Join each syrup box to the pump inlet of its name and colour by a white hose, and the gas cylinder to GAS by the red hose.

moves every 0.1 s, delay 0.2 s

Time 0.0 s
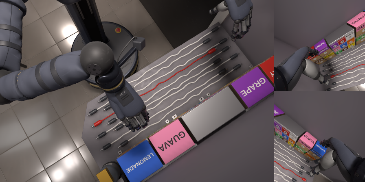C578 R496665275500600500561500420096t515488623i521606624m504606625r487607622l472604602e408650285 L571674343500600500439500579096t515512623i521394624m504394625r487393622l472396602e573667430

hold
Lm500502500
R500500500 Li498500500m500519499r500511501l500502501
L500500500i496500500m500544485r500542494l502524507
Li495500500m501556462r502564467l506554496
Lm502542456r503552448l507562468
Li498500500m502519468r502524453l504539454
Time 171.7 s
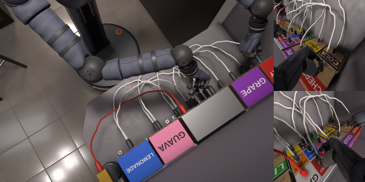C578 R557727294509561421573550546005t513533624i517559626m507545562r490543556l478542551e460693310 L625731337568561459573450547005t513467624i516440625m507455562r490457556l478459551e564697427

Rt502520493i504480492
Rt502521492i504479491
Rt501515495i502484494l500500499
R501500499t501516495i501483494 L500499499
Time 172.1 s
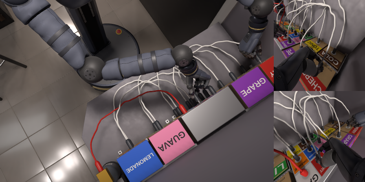C578 R557727294509561421573550546004t513533624i517559626m507545562r490543556l478542551e460693310 L625731337568561459573450547005t513467624i516440625m507455562r490457556l478459551e564697427

R501499499t501517494i501482493e500494496 L501499498
R502499497t501516495i502483494e500490494 L502499496
R502500494t501519494i503480492l501500501e500492496 L502499495t500487496i502513496
R502500492t502521493i504478491 L503499494t500484495i502515495
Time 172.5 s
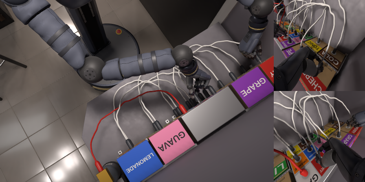C578 R558726294509561421573550546004t513533624i516560626m507545562r490543555l478542550e460691308 L625731337568561460573450547005t513467624i516440625m507455562r490457556l478459551e564697426

R502500491t502524491i504475489 L503500493t501482494i503518493
R502501490t502525490i505474488 L504500491t501479493i503520492
R502501490 L504500491t502477492i504522491
R502502490500500500500 Lt502475491i504523490
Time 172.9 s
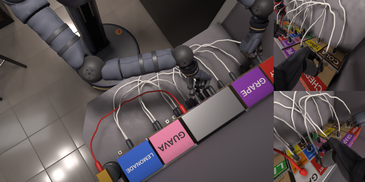C578 R558726293509561421573550547004t514533624i517559626m507545562r490543555l478542551e461690308 L626730337568561460573450547005t513467624i517441625m507455562r490457556l478459551e564696425

Li501523490
Lt505477491
hold
hold
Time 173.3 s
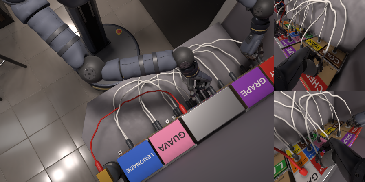C578 R558726292509561422573550547004t513533624i516559625m507545562r490543555l478542551e461690308 L626731336568561460573450547004t510467624i516441625m507455562r490457556l478459551e564696424

hold
hold
hold
hold
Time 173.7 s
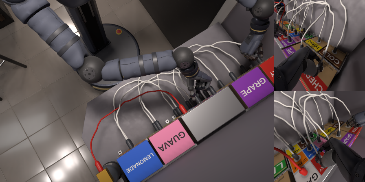C578 R558726292509561422573550547004t513533624i516559625m507545562r490543555l478542551e461690308 L626731335568561460573450547004t511467624i516441625m507455562r490457556l478459551e564696424

hold
hold
hold
R500501496t501518494i503482493 L501500498t505482494i503517494
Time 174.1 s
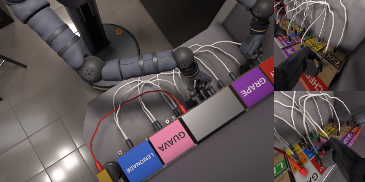C578 R558726292509561422573550547004t513533624i516559625m507545562r490543555l478542551e461690308 L626731335568561460573450547004t511467624i516441625m507455562r490457556l478459551e564696424

R499501499t500505499i501495499 L499500500t502495499i501505499
R497501503500500500500t500499500i500501500 L496501504t500501500i500499500
R495501507t501498500i500502500 L494501508t500502500i500498500
R495501509t501497500i500503500 L493500510t500503499i499497499
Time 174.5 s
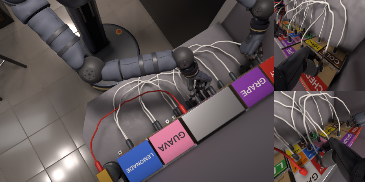C578 R558726292509561421573550547005t513532624i516560626m507545562r490543555l478542551e460690308 L626731336568561459573450547005t511467624i516440626m507455562r490457556l478459551e564697426

R496500509t501496500i500504500m500500501r500500501 L494499509t501504500i500496500m500500501
Rt501495500i499506500m500500502r500499502l500499501 Lt502505500i499495500m500500502r500501502l501502503
Rt501497500i499504499m500498507r500498506l501498505 Lt503503501m500501507r500502506l500502505
Rm500497507r500499504l500498504 Lt503501500r500502504l500501504
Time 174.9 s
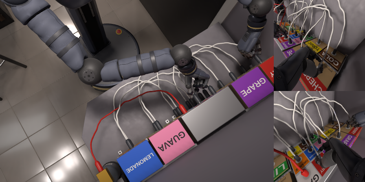C578 R556727296509561421573550547011t513529624i516564626m507545563r490543556l478542551e459691308 L623731339568561459573450547011t511471624i515436625m507455563r490457556l478459551e564698430

R500500499t501500500m500499507r500499506l500498506 Lm500501504r500502506l500501502
Rt501505500i500496500m500500506r500499506l500499505 Lt502495500i500504500m499500506r500501506l501501505
Li500505500
R499499501 L499499500
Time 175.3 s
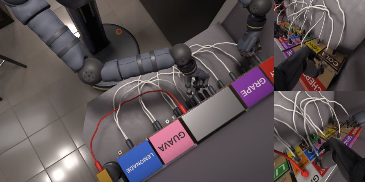C578 R556727295509561422573550547014t514526624i515568625m507543571r490541562l478539557e459691308 L624731339568561459573450547014t514473624i515433625m507457569r490460562l478461555e564698430

Rt500504500i500495500 Lt501496500i501505500
Rt500504500i501495500 Lt500497500i500505500m500500501
Lt500497500i501505500
Rt500504500i501495500 Lt500497500i501505500
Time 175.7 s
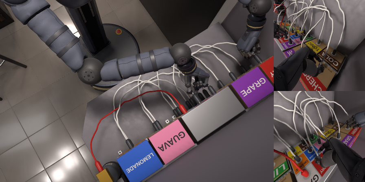C578 R556727296509561421573550547005t515532624i515562625m507543574r490540566l478539560e459691308 L623731339568561459573450547006t515468624i516438626m506456574r490460566l479462560e564698430

R500499499t500504500i500496500 L500499499t500496500i501505500
R501499497t499500500i500495500 L501499498t501495499i501507498
R502499495t501507498i501493498 L503498497t502483494i503518493m500500497r500500497l500499498
R503498492t502522491i504478490m500500498r500500497l501501498 L505498494t503474489i505526487l501500497
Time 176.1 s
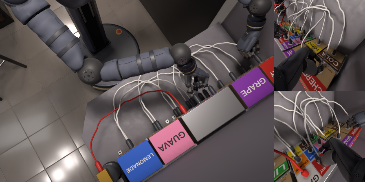C578 R556727296509561422573550547000t515535625i516558626m507543574r490540566l478539560e459691308 L623731339568561459573450547002t515466625i516442626m506457574r490460566l479462560e564698429

R504499488t504538480i507466479m500500497 L506498491t503469485i506530483m500500497r500500497l501500497
R505500484500500500500t506545473i509459471m500500497r500500497l501500497 L508499487500500500500t503464481i506536478m500500497r500500497l501500497
R507501479t505544474m500500497r500500497l500500498 L510499484t504460478i508538476m500500497r500500497
R507502475i508460472m500500497r500500497l500500498 L511499480t505457474i509541472m500500497r500500497l500500498
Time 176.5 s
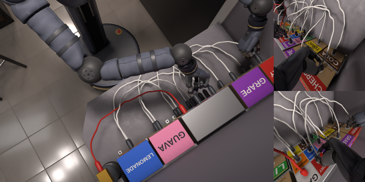C578 R557726295509562422573550548000t517536624i517555625m507543572r490540564l479540558e460690308 L624730339568561460573450547000t517464624i516445625m506456571r490460563l479461557e564697426

R508503471m500500497r500500497l500500498 L513500477m500500497r500500497l500500498
R509504469m500500497r500500497l501501498 L514500476m500500497l500499498
R508505469 L514501476m500500497r500499497l500499498
R508505470t503540475m500500497r500501497l500501498 L513501477
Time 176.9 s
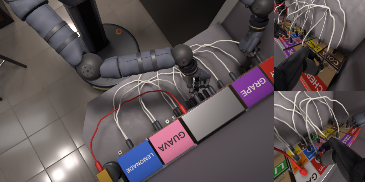C578 R557725295510563423572549549000t518539623i517558625m507543568r490540560l479540555e461689308 L625729338568562461573450546000t518463624i517443625m506456567r490460560l479461554e564695423

R506505476 L510502481i508543471m500500497l500499498
R504506483m500500497l500500498 L508503487m500499498r499499498
R503506487 L506503490
R502505490m500501498r499501499l500501498 L505503493
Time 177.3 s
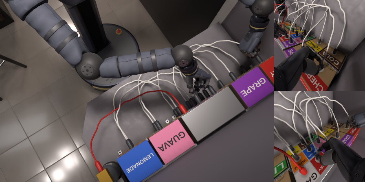C578 R557725294510562423572549549000t519541623i517560625m507543565r490541558l479541553e460690308 L624729338567562460573450546000t519462623i517443625m506456564r490459557l479460552e564696424

R502503490 L503501495m500499499r500498499l500499500
hold
R503502490m500501500r500502499 L504501494
R503502490499500500500
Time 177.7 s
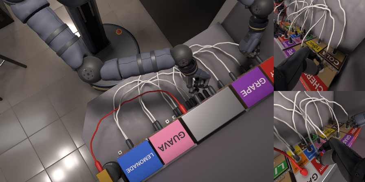C578 R557726295509562422572549548000t518541623i517559625m507544563r490542556l478542551e460690308 L625730337568561460573450546000t518462623i517443625m506455563r490457556l478459551e565697426

hold
hold
hold
hold
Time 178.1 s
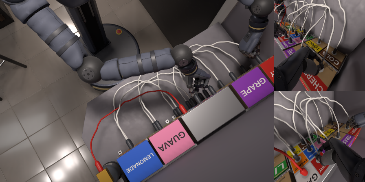C578 R557726295510562422572550548000t518541623i517559625m507545563r490543556l478542551e460690308 L625730337568561460573450546000t517462623i517443625m506455562r490457556l478458551e564697426

R502502490 L503501494
hold
hold
R503502491
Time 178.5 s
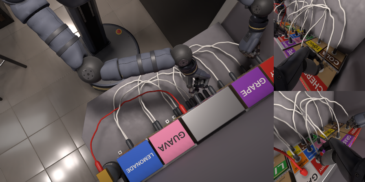C578 R557726295510562422572550548000t518541623i517559625m507545563r490543556l478542551e460690308 L625730337568561460573450546000t517462623i517443625m506455562r490457556l478458551e564697426

hold
R502502493
R501502494
R502502491
R503501487 L503500495
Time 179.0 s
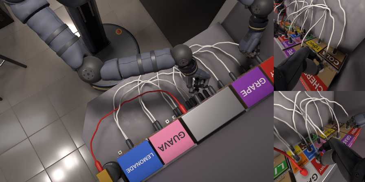C578 R557726295510562422572550548000t518541623i517559625m507545563r490543556l478542551e460691308 L625730337568561460573450546000t517462623i517443625m506455562r490457556l478458551e564697426

R504501482
R505501477
R506501473
R506501471
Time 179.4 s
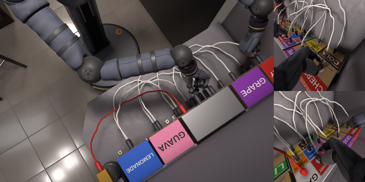C578 R557726294510562423572549549000t519541623i517560625m507545563r490543556l478542551e460690308 L625730338568561460573450547000t517462623i517443625m506455562r490457556l478458551e564697426

R505502474
R505502475498502499500
R504503480
R502503486
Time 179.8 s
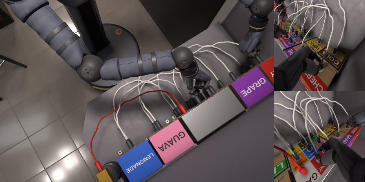C578 R557725293510563423571549550000t519541623i517560625m507545563r490543556l478542551e460689308 L625730338568561459573450547000t517461623i517443625m506455562r490457556l478458551e564697426

R501503491
R501503494
R501502495
hold
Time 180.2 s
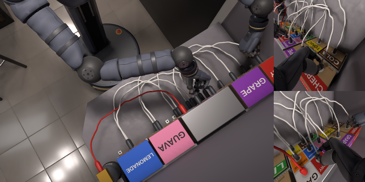C578 R557726294510562422572549549000t518541623i517559625m507545563r490543556l478542551e460690308 L625730338568561460573450547000t517461623i517443625m506455562r490457556l478458551e564697426

hold
R502501495t503535479i508458475r500500501l500500501 L502501495t503463479i508541474m500501501r500500501
R502500496t501519490i504474488m500500502r500498504l501499503 L501499495t501479491i504524488m500501504r500500503l500500502
R502497499t499496499i500497498m500499507r500497508l501498507 L499497497t499502499i500501498m500501508r500501506l501502504
R501494501t498486501i498508500m499499510r500498505l500498505 L496494499t498512501i499490500r500502506l501502505
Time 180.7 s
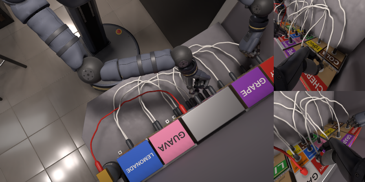C578 R557726294510562422572550548000t517541623i516559625m507545563r490543556l478542551e460690308 L625730338568561460573450547000t517461623i517443625m506455563r490457556l478458551e564697427

R500491505t498486501i498510500l500499503 L492489501t497513501i498489500
R498487511t497487502i498510501m500500505r500500502l500500502 L488485505t497512501i498489500m500500502
R494480520t499496501i499504501m500500502r500499503 L484475511t499504500i499496500m500500502r500500502l500500502
R492472527r500500502 L483463515m500500502r500500502
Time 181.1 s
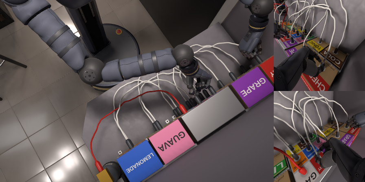C578 R557723295509562422573550548012t515527624i515566625m506544573r490541562l478540557e460690308 L622726337568561459573450547013t515472624i515434625m506456570r490459562l479460556e565697429

R488469529i500498500r500500502l500500501 L484457516i500502500m500500502r500500502l500500502
R484469528t500501500l500500501e501491495 L481457513t500499500m500500502
R482470527t500501500 L471465506i500501500r500501501l500500501
R481472527 L461476500m500500501r500501501
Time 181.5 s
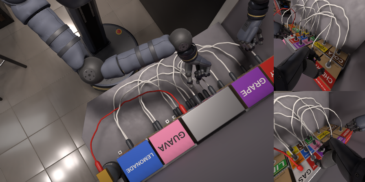C578 R553711307510561422573549548015t515525625i515568626m506544574r490540565l478540558e461687306 L615710343568561460573450547016t515475624i515432625m506456573r490459565l478460558e567692437

R482478528l501499501 L458486496
R483486527 L460493495l501501501
R486494523e502496500 L468496495
R489499518e501491496 L476497496
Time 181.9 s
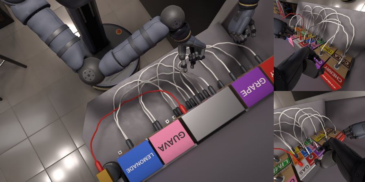C578 R545701318510561422573549548014t515526625i515568626m506544574r490540566l479539560e462685306 L599701343568561460573450547015t515474624i515432625m506456574r490460566l478460559e567693438

R494500509e500493496 L487498497
hold
hold
R500500500
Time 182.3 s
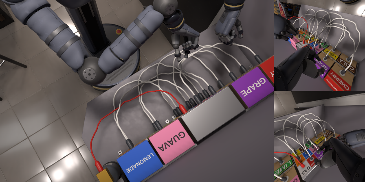C578 R541700325510561422573549548014t515526625i515568626m506544574r490540566l479539560e462683305 L590700342568561460573450547015t515474624i515432625m506456574r490460566l479461560e567693437

hold
hold
hold
hold
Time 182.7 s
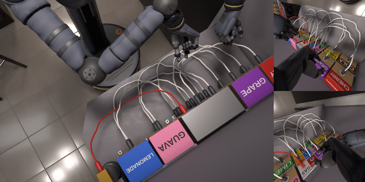C578 R541700325509562422573550548014t515526625i515568626m506544574r490540566l479539560e462683305 L590700342568561460573450547015t515474624i515432625m506456574r490460566l479461560e567693437

hold
hold
hold
hold
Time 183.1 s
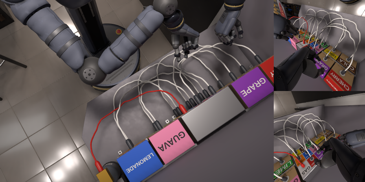C578 R541700325509562422573550548014t515526625i515568626m506544574r490540566l479539560e462683305 L590700342568561460573450547015t515474624i515432625m506456574r490460566l479461560e567693437

hold
hold
hold
hold
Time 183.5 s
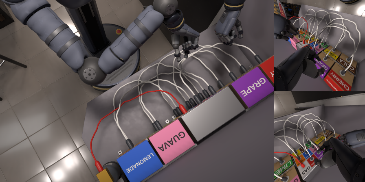C578 R541700325509562422573550548014t515526625i515568626m506544574r490540566l479539560e462683305 L590700342568561460573450547015t515474624i515432625m506456574r490460566l479461560e567693437

done
